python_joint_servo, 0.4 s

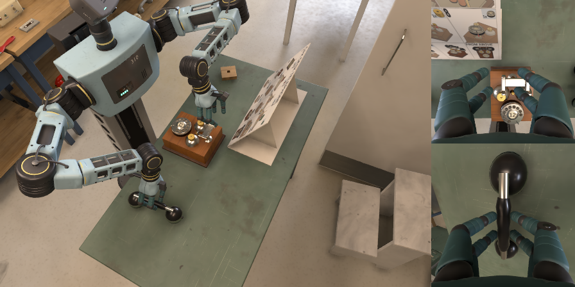R joints 109 50 -126 123 -102 82 146, 406 -254 914, 9 -32 -94, -26 90 -34, 20, tips 19 -17 129, 19 19 130, -19 19 131, -19 -17 130. L joints 109 39 -95 122 -90 89 4, 420 96 1057, 27 5 -96, 18 -98 1, 46, tips 19 31 131, 19 -31 131, -19 -26 130, -19 28 130. Torso joints 709. Base. Camera 876 -399 1953, -36 39 -85, 78 62 -5
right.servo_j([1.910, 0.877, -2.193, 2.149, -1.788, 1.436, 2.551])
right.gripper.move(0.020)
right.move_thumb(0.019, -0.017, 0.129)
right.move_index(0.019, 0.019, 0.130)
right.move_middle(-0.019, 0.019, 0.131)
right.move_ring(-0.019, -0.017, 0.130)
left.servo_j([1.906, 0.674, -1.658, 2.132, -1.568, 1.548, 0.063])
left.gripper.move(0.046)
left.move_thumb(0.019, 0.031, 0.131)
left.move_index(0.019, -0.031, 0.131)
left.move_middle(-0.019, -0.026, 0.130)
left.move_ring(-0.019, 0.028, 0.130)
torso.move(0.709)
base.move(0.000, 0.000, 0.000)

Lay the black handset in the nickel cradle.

right.servo_j([1.929, 0.880, -2.184, 2.156, -1.769, 1.456, 2.545])
right.gripper.move(0.005)
right.move_thumb(0.019, 0.017, 0.107)
right.move_index(0.019, -0.031, 0.085)
right.move_middle(-0.019, -0.031, 0.086)
right.move_ring(-0.019, 0.031, 0.087)
left.servo_j([2.026, 1.093, -1.605, 2.324, -1.549, 1.632, -0.172])
left.move_middle(-0.019, -0.030, 0.131)
left.move_ring(-0.019, 0.030, 0.131)
